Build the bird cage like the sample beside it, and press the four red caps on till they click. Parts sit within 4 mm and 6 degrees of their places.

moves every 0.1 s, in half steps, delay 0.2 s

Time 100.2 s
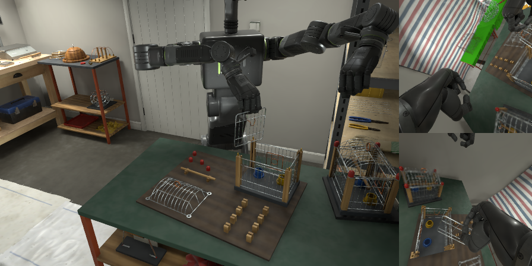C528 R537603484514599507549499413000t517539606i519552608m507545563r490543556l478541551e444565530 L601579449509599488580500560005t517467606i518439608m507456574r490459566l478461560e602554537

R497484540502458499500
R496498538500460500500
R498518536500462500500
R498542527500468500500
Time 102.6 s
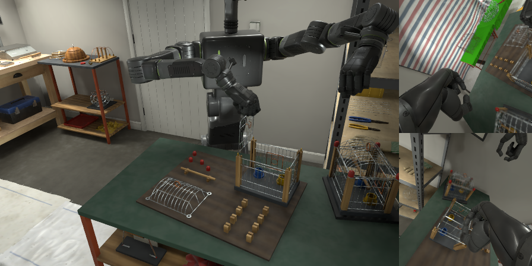C528 R536614498512598513585497447000t517539606i519552608m507545563r490543556l478541551e436577532 L601579449509599488580500560005t517467606i518439608m507456574r490459566l478461560e602554537

hold
hold
hold
R498502496
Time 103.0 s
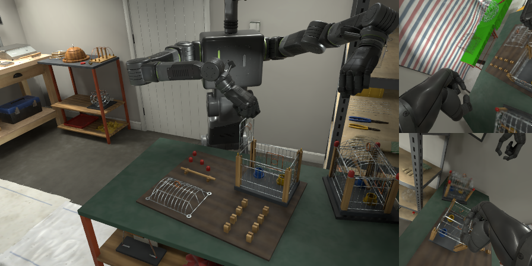C528 R537616498514598512584495446000t517539606i519552608m507545563r490543556l478541551e435579532 L601579449509599488580500560005t517467606i518439608m507456574r490459566l478461560e602554537

R498506496501500497500
R498510496
R497512497
R497512499
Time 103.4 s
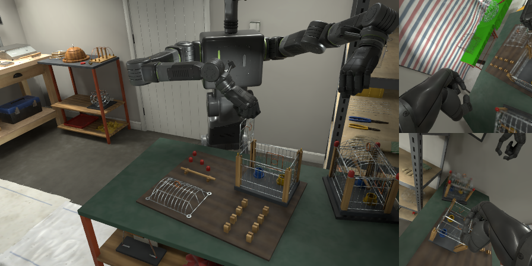C528 R537617498515598513584494446000t517539606i519552608m507545563r490543556l478541551e435579532 L601579449509599488580500560005t517467606i518439608m507456574r490459566l478461560e602554537

R497512499
hold
R498506496
hold
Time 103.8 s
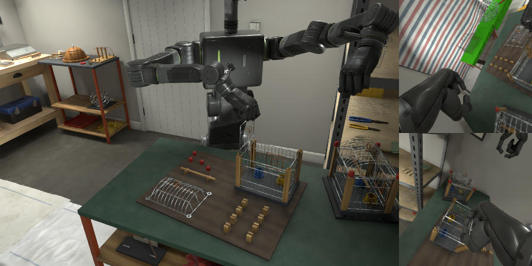C528 R537619498515598513584494446000t517539606i519552608m507545563r490543556l478541551e435580533 L601579449509599488580500560005t517467606i518439608m507456574r490459566l478461560e602554537

hold
R497500497
hold
hold
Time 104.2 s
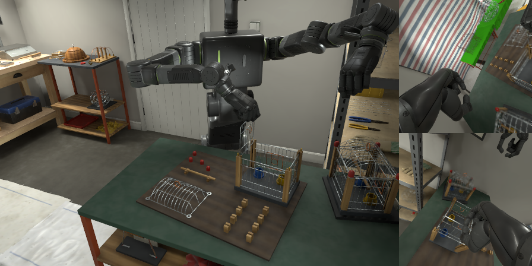C528 R537619498515598513584494446000t517539606i519552608m507545563r490543556l478541551e435581533 L601579449509599488580500560005t517467606i518439608m507456574r490459566l478461560e602554537

hold
R498512496
R498528496
R497550497
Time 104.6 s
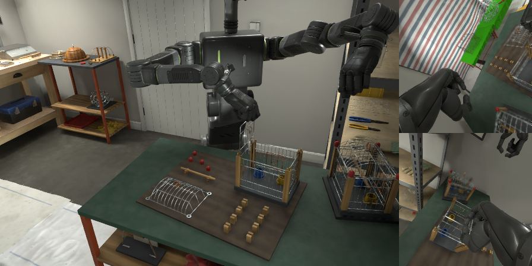C528 R537619498515598513584494446000t517539606i519552608m507545563r490543556l478541551e435581533 L601579449509599488580500560005t517467606i518439608m507456574r490459566l478461560e602554537

R497566499
R497584497
R499592498
R497592497e511536500
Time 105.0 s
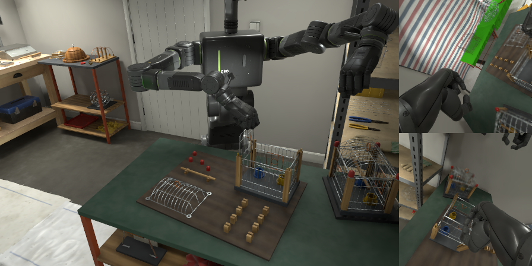C528 R537627498515598513584494446000t517539606i519552608m507545563r490543556l478541551e435585533 L601579449509599488580500560005t517467606i518439608m507456574r490459566l478461560e602554537

R497582499
R497562497
R499544498
R498524496
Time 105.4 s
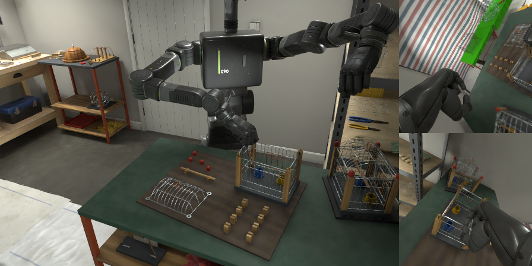C528 R537646498515598513584494446000t517539606i519552608m507545563r490543556l478541551e435592533 L601579449509599488580500560005t517467606i518439608m507456574r490459566l478461560e602554537

R499512498
R498504496
hold
hold
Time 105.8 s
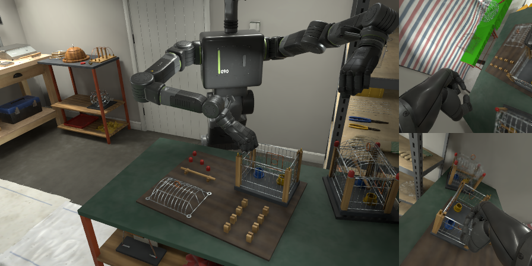C528 R537650498515598513584494446000t517539606i519552608m507545563r490543556l478541551e436595534 L601579449509599488580500560005t517467606i518439608m507456574r490459566l478461560e602554537

hold
Rt501502499i501497498
Rt500500499i500499500
Rt500499500i500501500
Rt500498500i500502500
Rt500497500i500503500
Rt500494501i499507500m500499503r500499502l500499501
Ri499508500m500500506r500498505l501497503
Rt500498500i499506500m500498507r500499504l501498505
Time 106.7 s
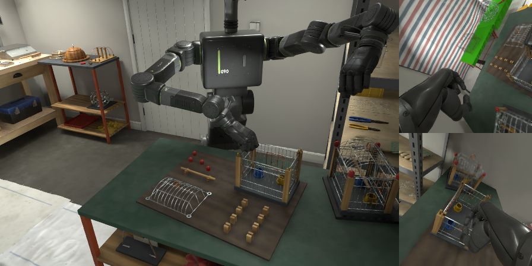C528 R537650498515598513584494446000t518537606i519553608m507545563r490543556l478541551e436595534 L601579449509599488580500560005t517467606i518439608m507456574r490459566l478461560e602554537

Rm499500506r500498506
Rm499500505r500499505
Rr500499504l500500502
Rm500500502
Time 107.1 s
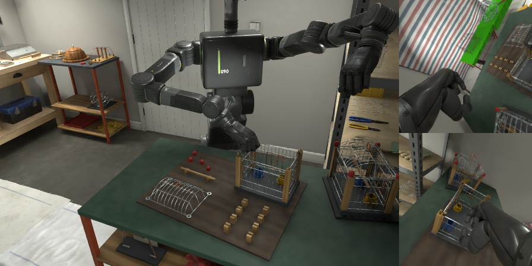C528 R537650498515598513584494446004t518533606i518561608m507543570r490541561l479539555e436595534 L601579449509599488580500560005t517467606i518439608m507456574r490459566l478461560e602554537

R497496497r500500502l500500502
R497484499m500500501
R493466503498500501500l500500502
R483448511495500504500
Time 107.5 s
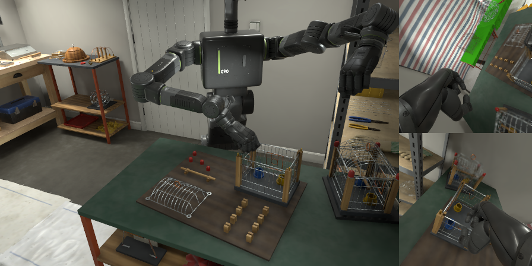C528 R537650498515598513584494446004t517533606i518561608m506543573r490540565l478539558e436595534 L601579449509599488580500560005t517467606i518439608m507456574r490459566l478461560e602554537

R466438523493500509500
R448438537488502514500
R439446545487502516500
R439456547487502516500
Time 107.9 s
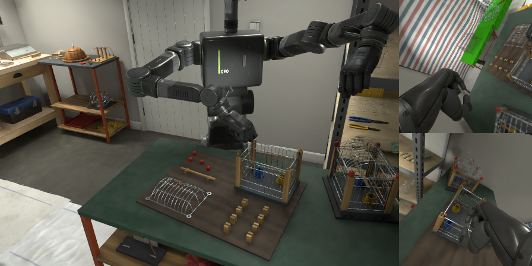C528 R533640501511599509584495446004t517533606i518561608m506543574r490540566l478539559e433590535 L601579448509599488580500560005t517467606i518439608m507456574r490459566l478461560e602554537

R451470538490502513500
R465482525493502509500
R479492511
hold
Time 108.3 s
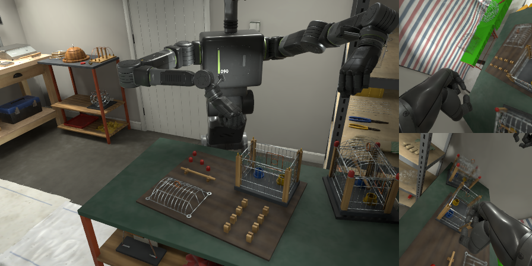C528 R523632509503600501584498445004t517533606i518561608m506543574r490540566l478539559e424583540 L600579449509599488580500560005t517467606i518439608m507456574r490459566l478461560e602554537

hold
hold
R497500499500500500500
hold
hold
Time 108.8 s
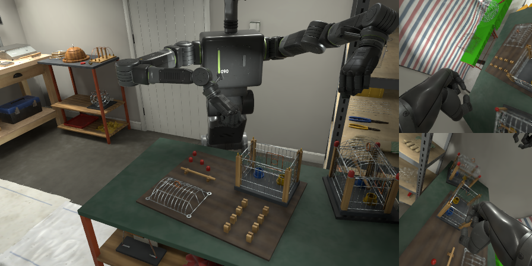C528 R521631511500600500583500445004t517533606i518561608m506543574r490540566l478539559e422582542 L601580449509599488580500560005t517467606i518439608m507456574r490459566l478461560e602554537

B500499499
R498502496 B497496493
B493491482
B488484468
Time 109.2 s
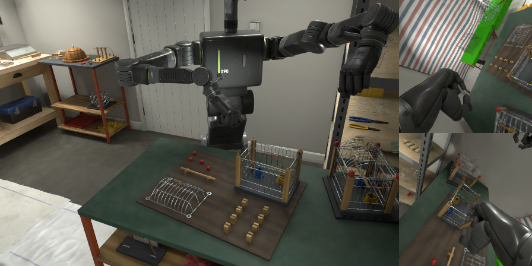C528 R520631511500600500583499445004t517533606i518561608m506543574r490540566l478539559e422582542 L601579449509599488580500560005t517467606i518439608m507456574r490459566l478461560e602554537

B484478454
B479473443
B475468434
B472465427
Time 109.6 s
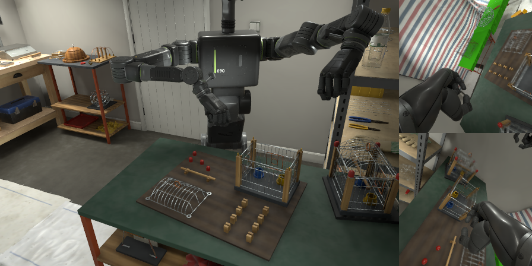C528 R507631516500600500578500438004t517533606i518561608m506543574r490540566l478539559e410582555 L582580447508599487584500554005t517467606i518439608m507456574r490459566l478461560e590554535

B471463423
B470463420
B470463421
B471464423
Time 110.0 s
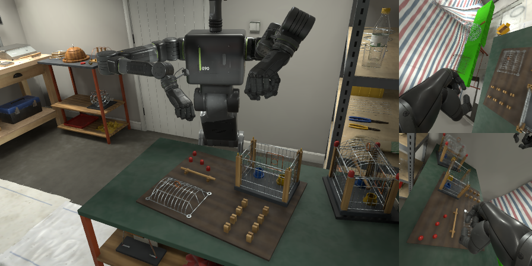C528 R473631533500600500564499423004t517533606i518561608m506543574r490540566l478539559e387582591 L532579451505599486594500535005t517467606i518439608m507456574r490459566l478461560e559554535

B474467430
B477471439
B481475449
B485481460
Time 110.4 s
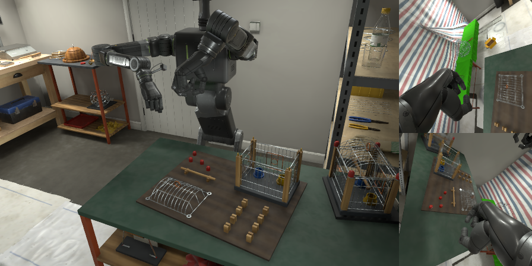C528 R441631559501600499546499411004t517533606i518561608m506543574r490540566l478539559e371582633 L481580465503599485599500514005t517467606i518439608m507456574r490459566l478461560e527554541

B490487473
B495494487
hold
hold
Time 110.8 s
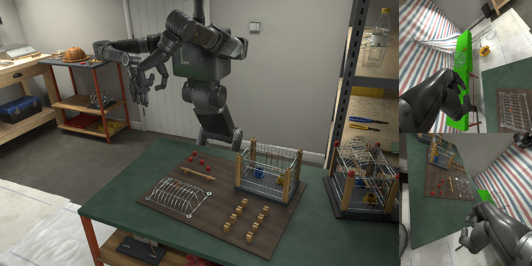C528 R427631576500600499535499406004t517533606i518561608m506543574r490540566l478539559e366582657 L455579478501599485600500502005t517467606i518439608m507456574r490459566l478461560e510554548

hold
hold
hold
hold
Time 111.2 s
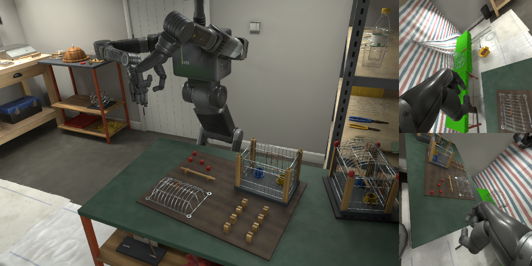C528 R427631576500600500535500406004t517533606i518561608m506543574r490540566l478539559e366582658 L455580477500599485600500502005t517467606i518439608m507456574r490459566l478461560e510554548

hold
hold
hold
hold
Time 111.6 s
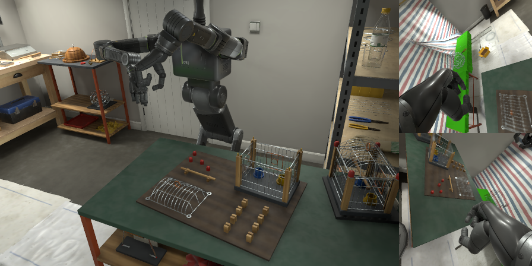C528 R427631576500600499535499406004t517533606i518561608m506543574r490540566l478539559e366582658 L454579478500599485600500502005t517467606i518439608m507456574r490459566l478461560e509554548

hold
Lt500502503i499497504m499500502
Lt501512512i498485513m499500515
Lt501527518i500470517m498483539
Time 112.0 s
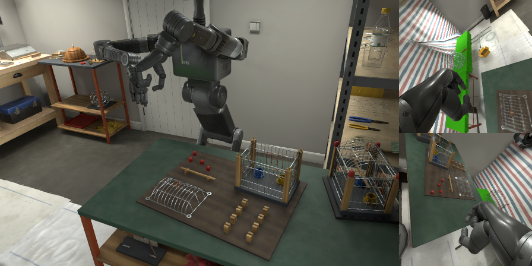C528 R427631576500600500535500406004t517533606i518561608m506543574r490540566l478539559e366582658 L454580478500599485600500502005t517467606i518439608m507456574r490459566l478461560e509554548

Lt501537513i505465511m498452546
Lt498531505i507472503m501440533
Lt497519499i505489499
Li503494499m502478501
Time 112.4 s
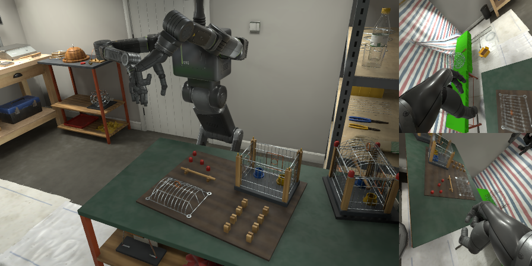C528 R427631576500600500535499406004t517533606i518561608m506543574r490540566l478539559e366582658 L454580478500599485600500502053t518493624i518409626m504440614r490459566l478461560e509554548

hold
Lt499499500i501502500m500501499
L504502505500498500500t500493501i500512501m500508499e531526481
L508510508500496500500t500488501i500513501m500511500e563550465
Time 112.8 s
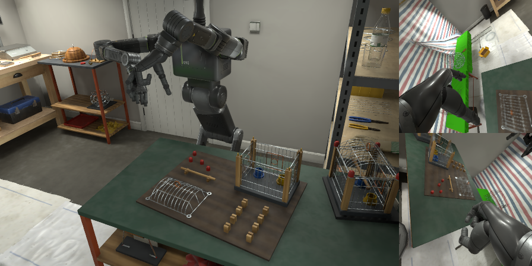C528 R427631576500600500535499406004t517533606i518561608m506543574r490540566l478539559e366582658 L454580478500599485600500502096t515512623i524394624m506394626r490459566l478461560e509554548

L513520510501494502500t500486501i500512500m500513500
L519534514501488502500t500488500i500511500m500513500
L524548520503482503500t500488500i500511500m500512500
L529564529503476503500t500488500i500512500m500512500
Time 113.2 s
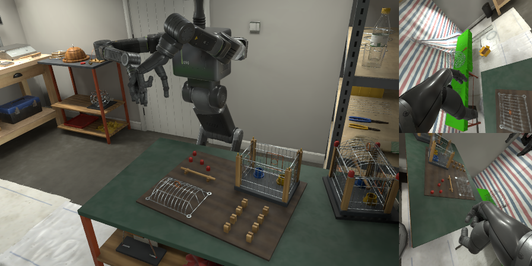C528 R427631576500600500535499406004t517533606i518561608m506543574r490540566l478539559e366582658 L455582479501599485600500505074t515498625i524410626m506408625r490459566l478461560e519561543

L534580536505470502500t500488500i500512500m500512500
L538594540505466502500t500490500i500512500m500512500e602572496
L542602543506464504500t500491500i500512500m500512500
L544606542506464504500t500491500i500506500m500510500
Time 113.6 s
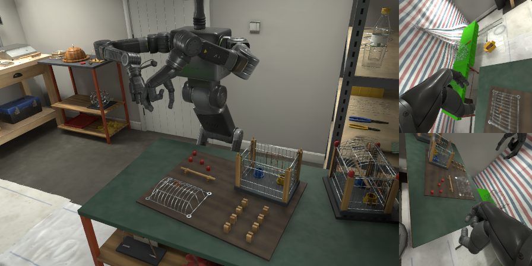C528 R427631576500600500535499406004t517533606i518561608m506543574r490540566l478539559e366582658 L461596484502599488598501522044t515484625i524425626m506423625r490459566l478461560e537576538

L542602543506464504500t500491500i500505500m500505500
L541604541506462504500t500496500m500503500
L541604541506462504500i500501500m500501500
L543604541505462502500t500496499i500503499m500504499r500500499l501500499
